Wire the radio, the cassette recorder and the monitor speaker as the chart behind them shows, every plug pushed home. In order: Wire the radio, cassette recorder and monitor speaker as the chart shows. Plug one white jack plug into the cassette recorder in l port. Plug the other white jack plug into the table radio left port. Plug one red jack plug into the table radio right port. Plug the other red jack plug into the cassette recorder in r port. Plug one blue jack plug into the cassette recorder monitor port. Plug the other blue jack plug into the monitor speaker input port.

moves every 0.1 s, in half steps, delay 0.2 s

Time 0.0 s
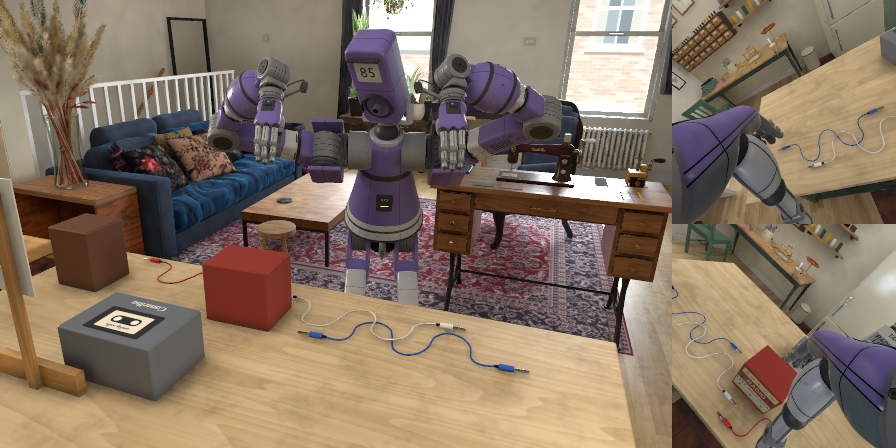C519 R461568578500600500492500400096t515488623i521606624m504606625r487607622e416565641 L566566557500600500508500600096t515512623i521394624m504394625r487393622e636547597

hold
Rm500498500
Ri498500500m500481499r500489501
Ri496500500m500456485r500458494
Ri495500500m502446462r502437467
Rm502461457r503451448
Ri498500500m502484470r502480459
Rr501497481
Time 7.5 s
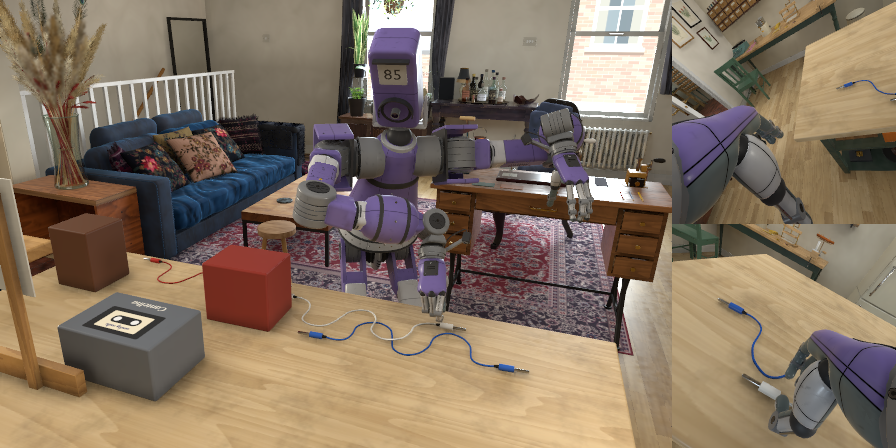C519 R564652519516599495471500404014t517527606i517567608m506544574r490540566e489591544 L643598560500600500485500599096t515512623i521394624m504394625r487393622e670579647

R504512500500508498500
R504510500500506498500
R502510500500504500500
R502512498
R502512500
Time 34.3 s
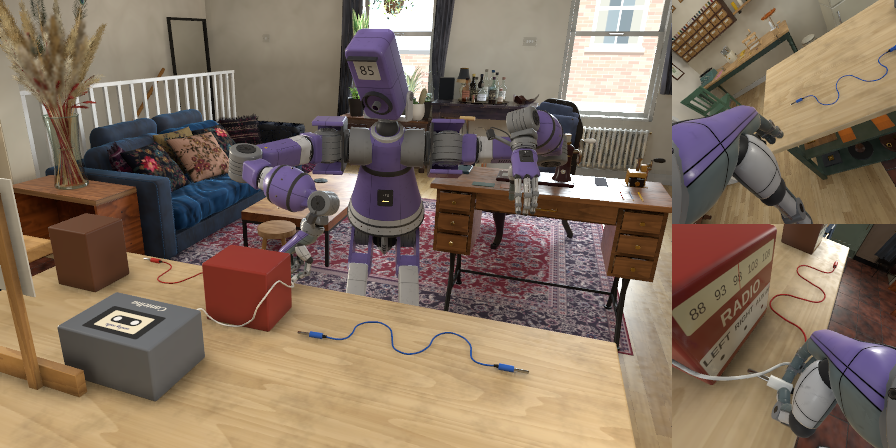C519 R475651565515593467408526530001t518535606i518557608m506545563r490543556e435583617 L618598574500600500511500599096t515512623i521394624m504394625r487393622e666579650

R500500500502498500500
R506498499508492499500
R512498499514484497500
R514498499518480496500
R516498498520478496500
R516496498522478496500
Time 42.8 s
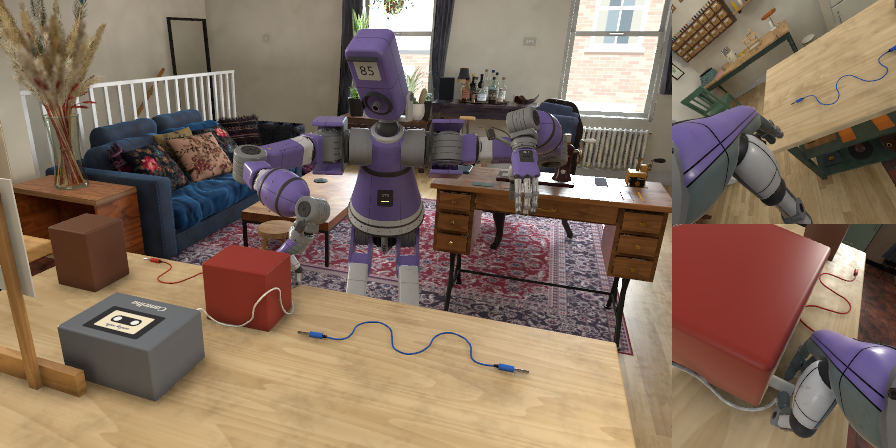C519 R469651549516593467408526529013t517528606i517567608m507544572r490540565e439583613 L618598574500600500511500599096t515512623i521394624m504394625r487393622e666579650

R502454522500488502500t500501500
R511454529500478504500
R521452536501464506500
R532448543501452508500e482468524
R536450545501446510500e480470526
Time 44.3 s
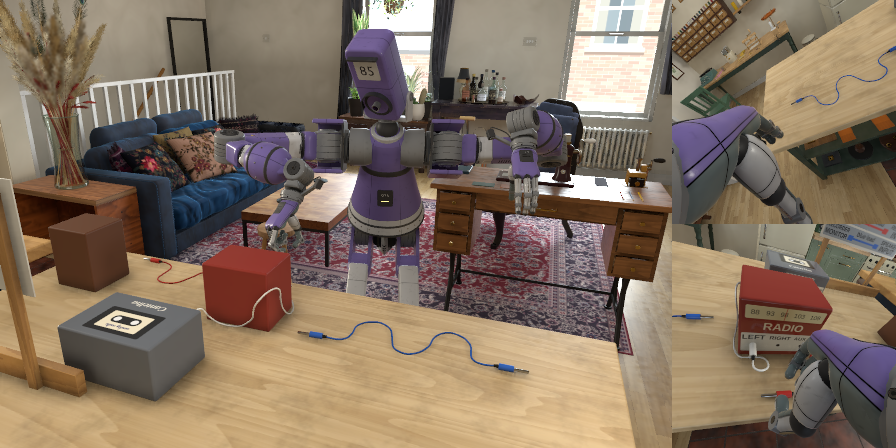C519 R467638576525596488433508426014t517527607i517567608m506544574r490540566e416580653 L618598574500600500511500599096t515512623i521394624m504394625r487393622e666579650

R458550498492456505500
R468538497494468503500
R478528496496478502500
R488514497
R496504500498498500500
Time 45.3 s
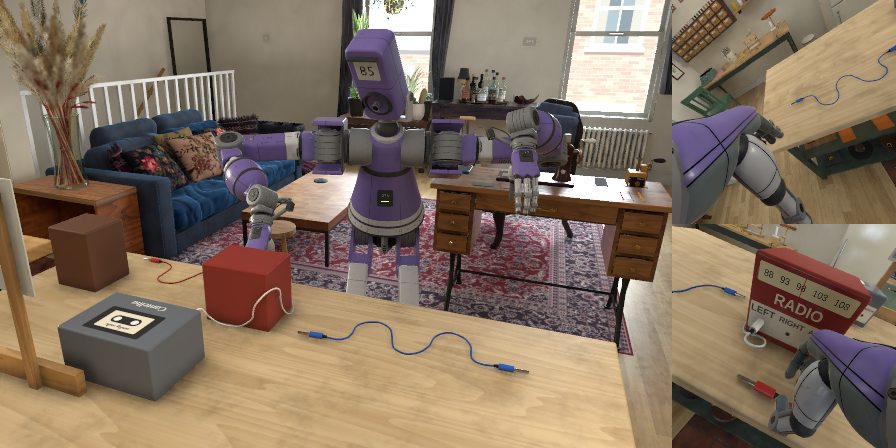C519 R455652575524597492469500405014t517527607i517567608m506544574r490540566e415583665 L618598574500600500511500599096t515512623i521394624m504394625r487393622e666579650

R518516494502508500500
R516518495502508500500
R512520497500506500500
R508520499t500502500i500497500e502500484
R504518500t500504500i500495500e501496488
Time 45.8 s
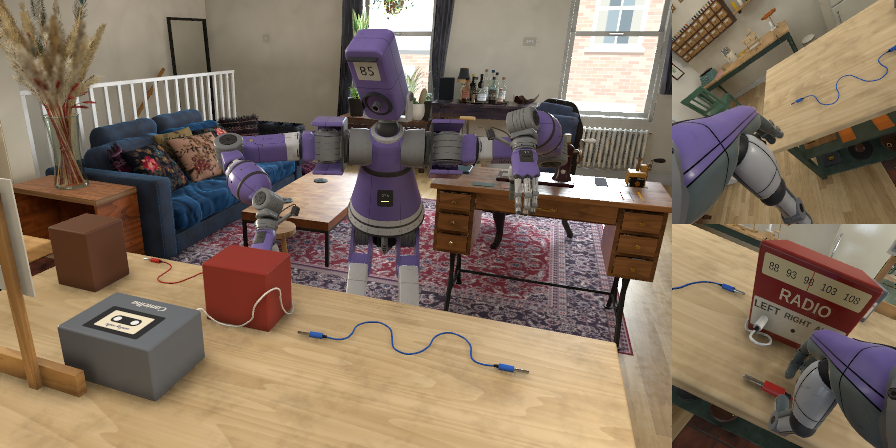C519 R459655574524597492464501407014t517527607i517567608m506544574r490540566e415584660 L618598574500600500511500599096t515512623i521394624m504394625r487393622e666579650

R500512498t500504500i500495500
R500510500t500503500i500495500
R500506500t500502500i500495500
Rt500502500i500495500
Rt501503500i501495500
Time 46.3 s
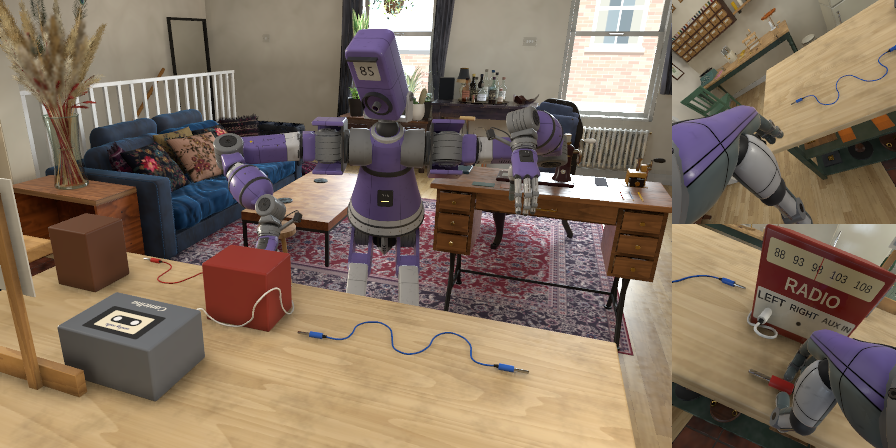C519 R460659574524597491463500407007t517531607i518562608m507544574r490540566e416584657 L618598574500600500511500599096t515512623i521394624m504394625r487393622e666579650

Rt500500499i500499499
Rt501507495i502493495m500500499r500500499
R500496500t502515491i503486490m500500497r500500497
R500490500t503521488i504481487
R500480500t502519490m500500497r500500497
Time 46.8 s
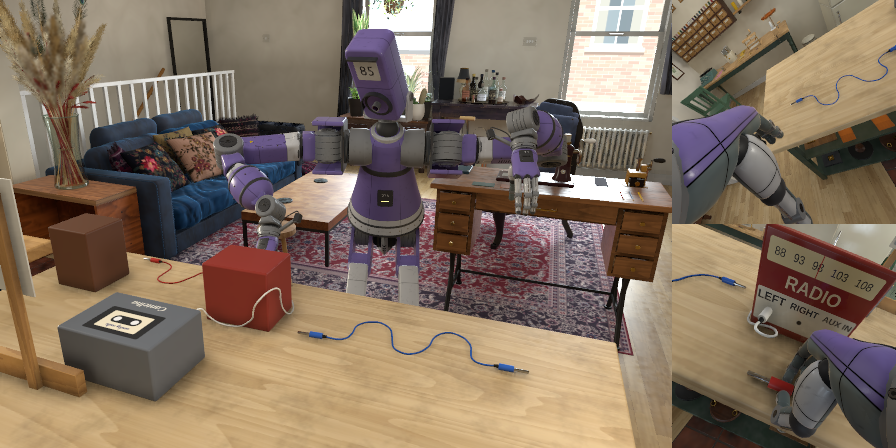C519 R459659573524597491463500407002t518533605i519557607m507544573r490540565e416584657 L618598574500600500511500599096t515512623i521394624m504394625r487393622e666579650

R500472500t503520489i504481488m500500497r500500497
R500466500m500500497
R500464500m500500497r500500497
R500478500
Rm500500497r500501497
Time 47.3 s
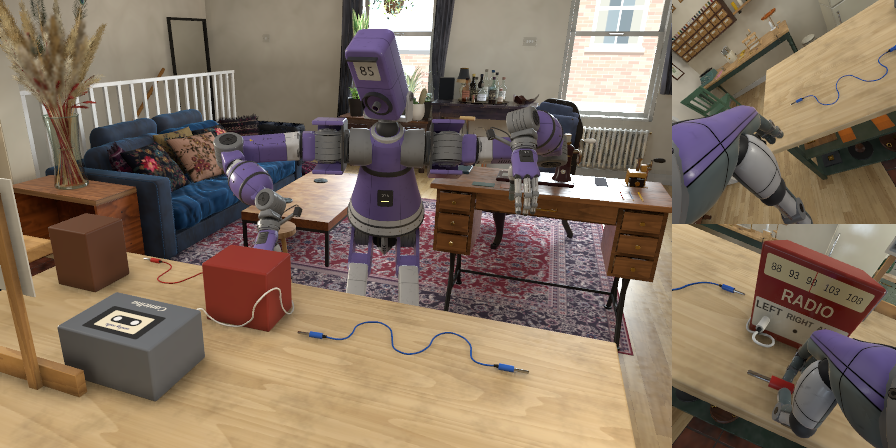C519 R459653573524597491463500407000t518535605i519557607m507544568r490540560e415582660 L618598574500600500511500599096t515512623i521394624m504394625r487393622e666579650

R500500500
Rm500500497
R500500500500502500500m500501498r500501499
R498500504502512498500
R499500508504524498500
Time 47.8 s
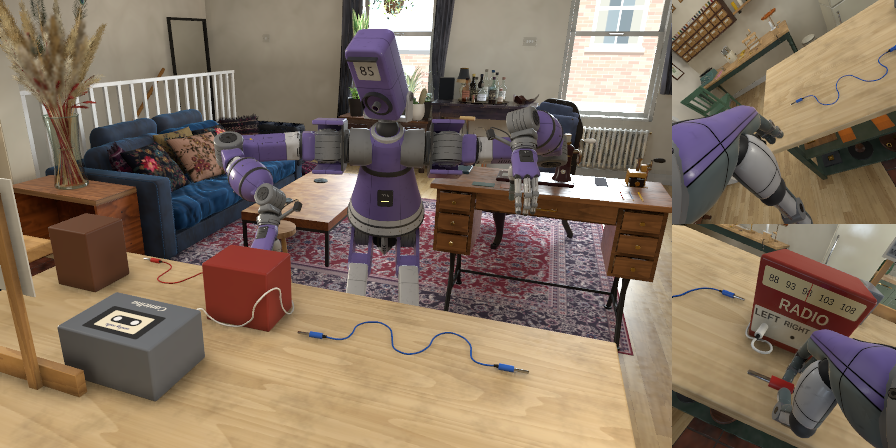C519 R460651573524597491463500407000t518535605i519557607m507544564r490541557e415582660 L618598574500600500511500599096t515512623i521394624m504394625r487393622e666579650

R497498512504536498500r500501499
R498498516506544495500
R498500518508550495500
R500500518508554495500
R503496516507554493500
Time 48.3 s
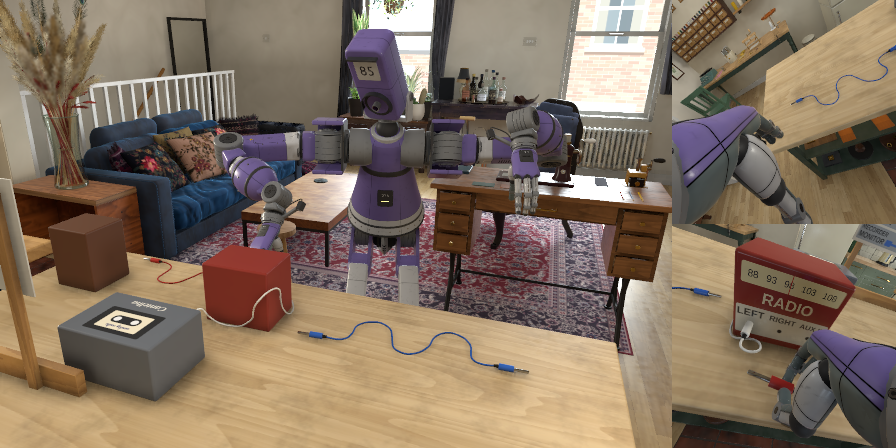C519 R459651576524596488441504419001t518535605i519557607m507545563r490543556e415582659 L618598574500600500511500599096t515512623i521394624m504394625r487393622e666579650

R505496514507554493500e512494453
R511494509505554493500e513490447
R515492505503554494500
R514494501503554492500
R512494495503554492500
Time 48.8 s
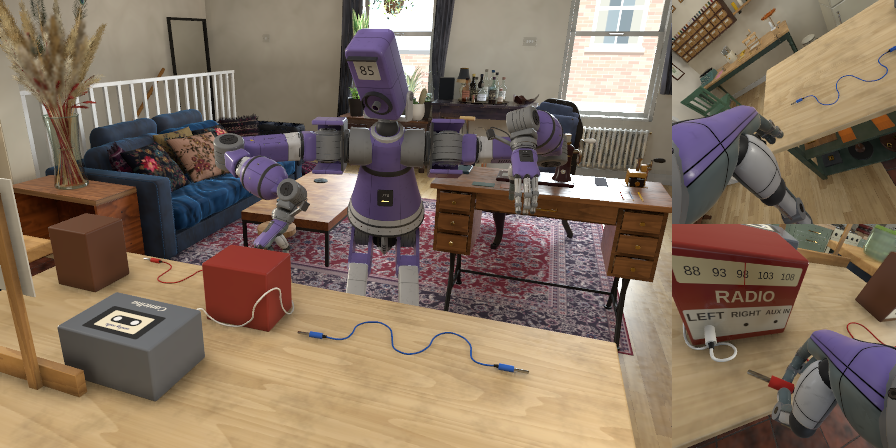C519 R460649580522596480409513462001t518535605i519557607m507545563r490543556e418581645 L618598574500600500511500599096t515512623i521394624m504394625r487393622e666579650

R511496491503554492500
R511498487501554492500
R509500485501554492500
R506500483499552492500
R502504478499538494500e515496470
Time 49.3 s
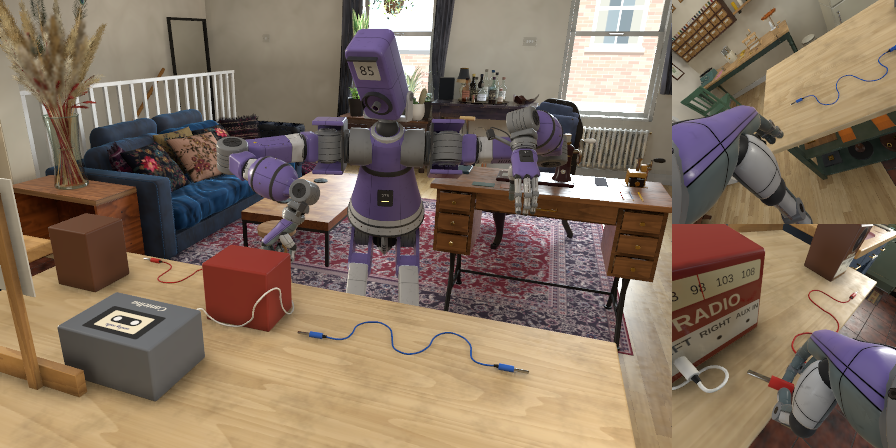C519 R463648578518594473402521506001t518535606i519557607m507545563r490543556e423582635 L618598574500600500511500599096t515512623i521394624m504394625r487393622e666579650

R497510472500526496500
R491514469
R489514471500504498500
R492508483
hold
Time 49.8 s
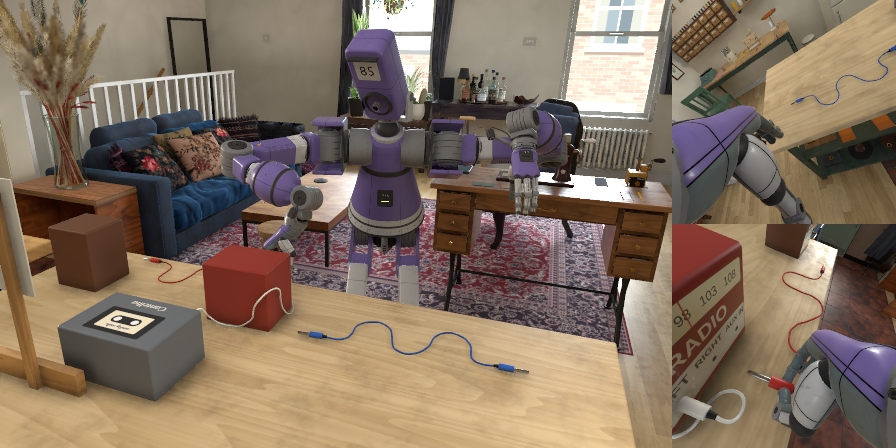C519 R463650571513594467410525536001t518535606i519557607m507545563r490543556e427582627 L618598574500600500511500599096t515512623i521394624m504394625r487393622e666579650

R500500500
hold
R500500498
R495500486500498500500
R492502475
R490502475500498500500
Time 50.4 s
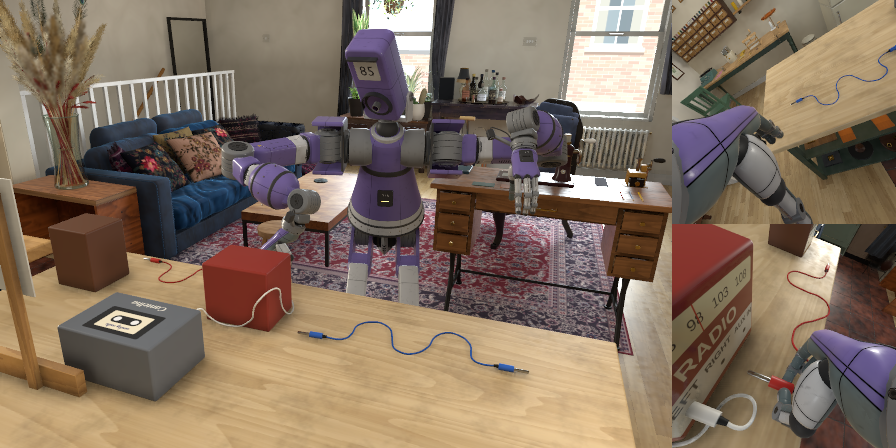C519 R462651569514593467411526536001t518535606i519557607m507545563r490543556e428583626 L618598574500600500511500599096t515512623i521394624m504394625r487393622e666579650

R492500481
R494500482
R495500484
R495500486i505480486
R495500486
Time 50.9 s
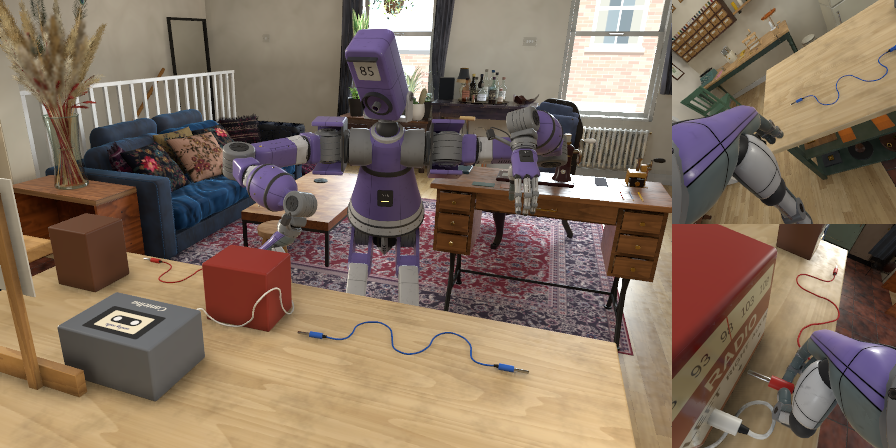C519 R459651563514594468410526535001t518535606i519557607m507545563r490543556e429583624 L618598574500600500511500599096t515512623i521394624m504394625r487393622e666579650

R495500486
R495500488
R497500492
hold
hold
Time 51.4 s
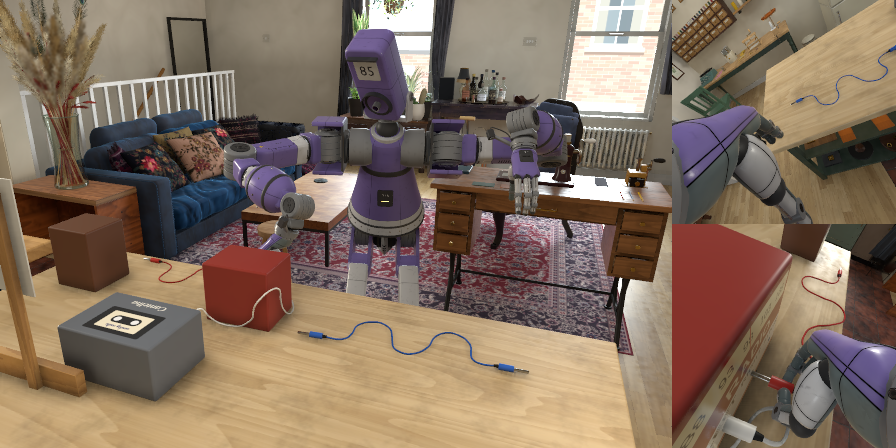C519 R458651559514594468410526535001t518535606i519557607m507545563r490543556e430583623 L618598574500600500511500599096t515512623i521394624m504394625r487393622e666579650

R497498494
R497498488
R497500486
R497500484
R494500482
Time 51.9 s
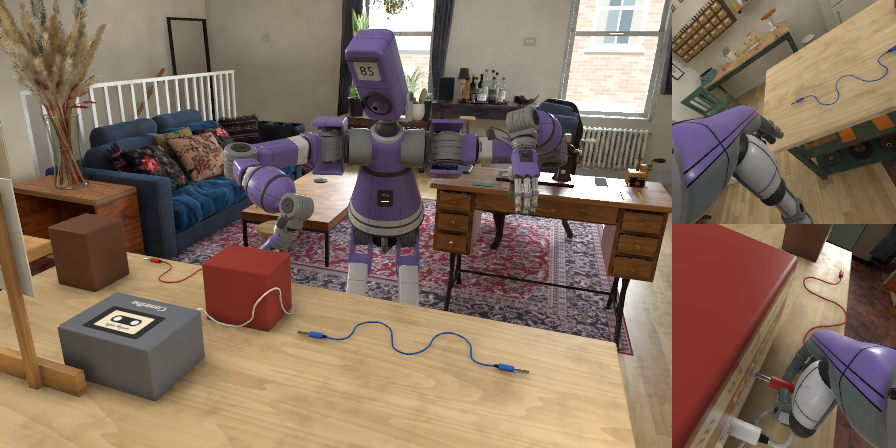C519 R458651558514594468410526535001t518535605i519557607m507545563r490543556e431583622 L618598574500600500511500599096t515512623i521394624m504394625r487393622e666579650

R494500482
R497498484495500492500
R497498488492500483500
R497500488490498475500t503519490
R497500488487498471500
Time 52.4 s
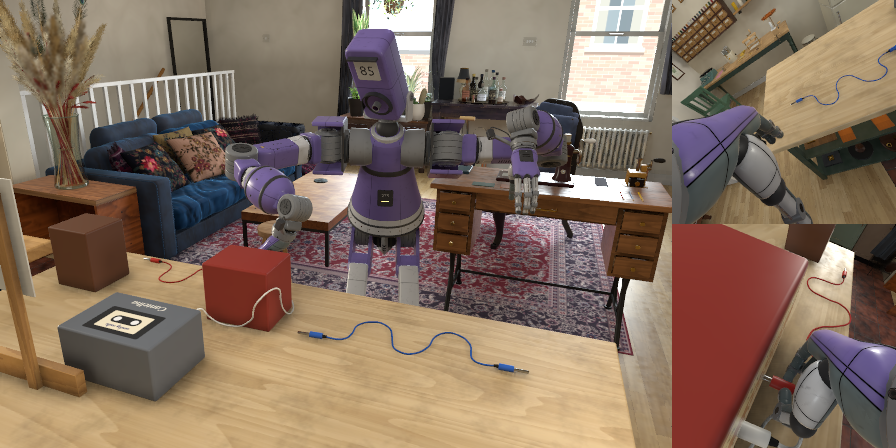C519 R457651556516593467411528535001t517535605i519557607m507545563r490543556e431583622 L618598574500600500511500599096t515512623i521394624m504394625r487393622e666579650

R497500488487500471500
R497500490492500477500
R499498490495498484500
hold
R499500492500500504500
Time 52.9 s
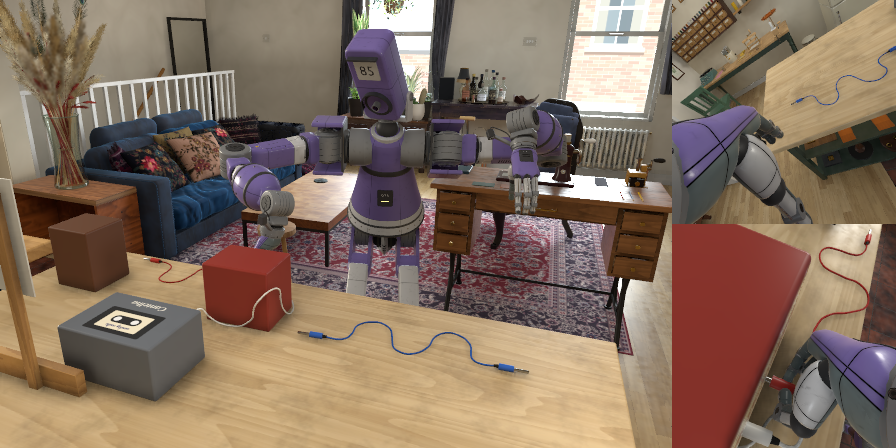C519 R457651555536584459420550532001t517535605i519557607m507545563r490543556e425585630 L618598574500600500511500599096t515512623i521394624m504394625r487393622e666579650

R499500492503500514500
R501498490508498521500
R499498490511500527500e524488462
R501498490509500529500
R501498490509500527500
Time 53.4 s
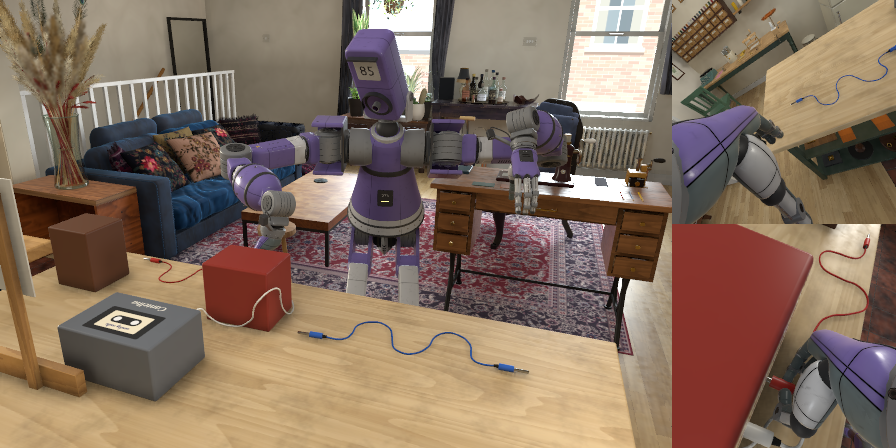C519 R457651555530588462416543533001t517535605i519557607m507545563r490543556e428584626 L618598574500600500511500599096t515512623i521394624m504394625r487393622e666579650

R499498488506500520500
R497498484503498510500
R496498482
R496500480
hold
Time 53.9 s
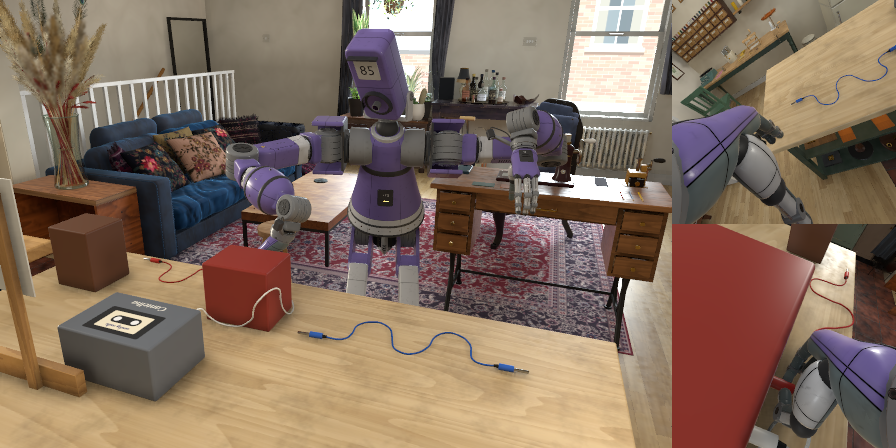C519 R456651554514594468410526535001t517535605i519557607m507545563r490543556e433583620 L618598574500600500511500599096t515512623i521394624m504394625r487393622e666579650

hold
R497498486
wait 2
Rt506518490i505480485 Li499500500m500507500r500502500
Li497500500m500533494r500520501
Rt505519488i504480486 Li495500500m501555473r501551487
Lm502549457r502561457
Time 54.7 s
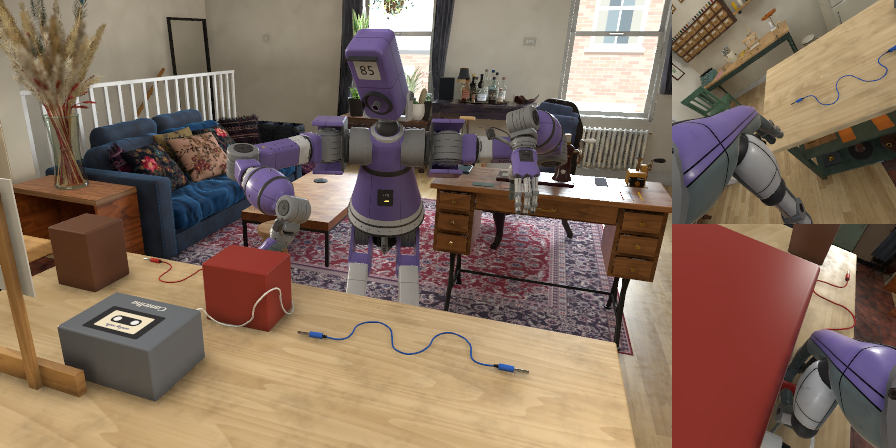C519 R456651553514594468410526535001t515535605i519557607m507545563r490543556e433583620 L618598574500600500511500599096t515512623i521394624m504396625r487394622e666579650

Li497500500m502526462r502540448
Lr502513464
Lm500502493r501501488
Lm500500495r500500495
R497500488t504514492i503484490 Lm500500496
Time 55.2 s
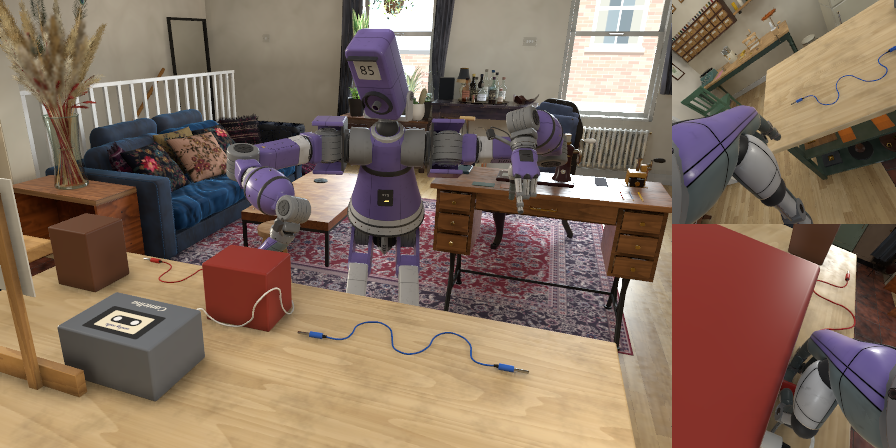C519 R456651553514594468410526535000t515536605i519557608m507545563r490543556e433583620 L618598574500600500511500599072t515512623i515395624m506456579r490460570e666579650

R499500492t501505497i501494497 Lr500500497
R500500498t500499500i500499500
R500502498t500498500i501500500
R500502498t500498500i500501499
Rt500497500i500501499
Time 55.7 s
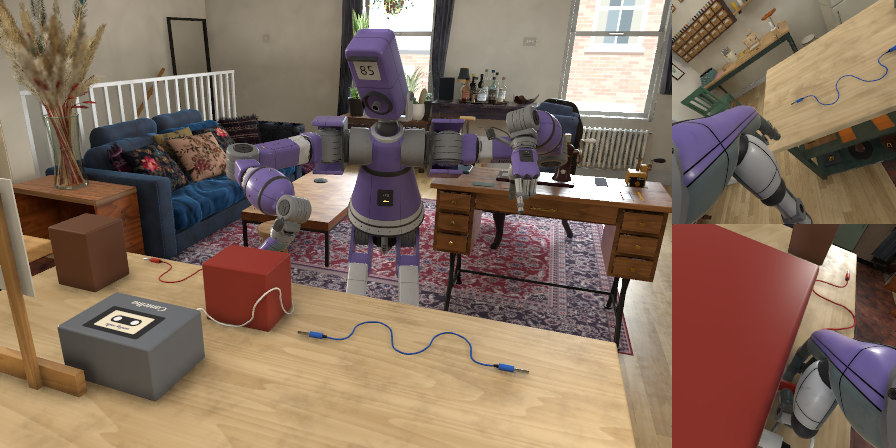C519 R456651553514593467410526535002t515534605i518559608m507545563r490543556e432583620 L618598574500600500511500599072t515512623i515395624m506457575r490460566e666579650

R500496502t500494501i499506500m500500502r500499502
R497478508t501492501i499508500m500499506r500499505
R493460515502498500500t502496501m500500506r500499505
R492454521502488502500i499502500m500500506r500499506
R490454525504474504500m500500505r500499505
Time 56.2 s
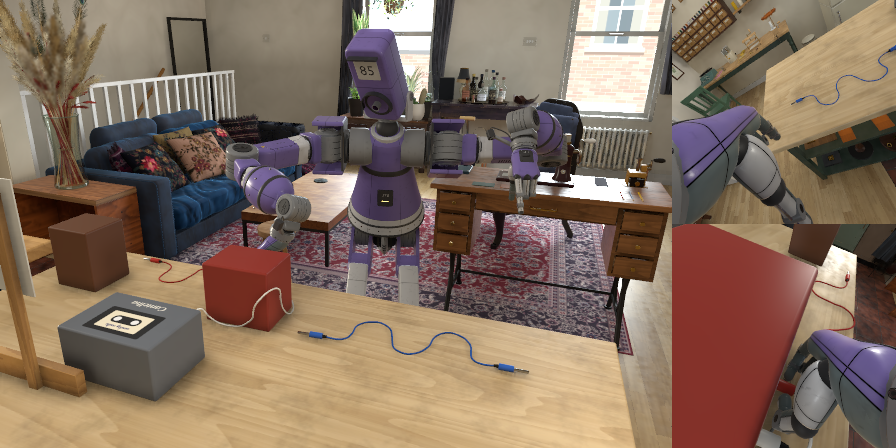C519 R456648554514593467410526535014t515526606i518566608m507544567r490542559e431581622 L618598574500600500511500599072t515512623i515395624m506457575r490460566e666579650

R489454529507460505500m500499504r500499504
R489452533509450507500
R489452537509444507500r500500501
R489452537507442507500
R487450537505442510500
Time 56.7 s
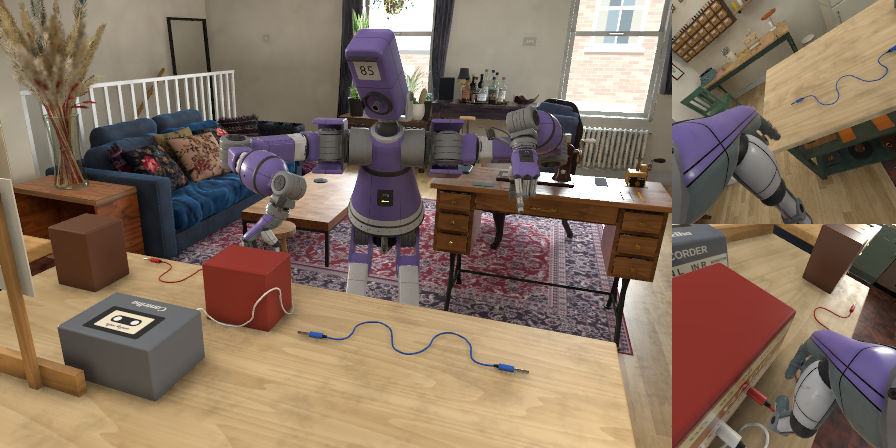C519 R453636562519596478402520504014t517527606i517567608m507543574r490540565e424576633 L618598574500600500511500599072t515512623i515395624m506457575r490460566e666579650

R487450537505442510500e474486563
R489450537503442512500e480488568
R492450539501444512500
R492452539501444512500
R489452537503444510500
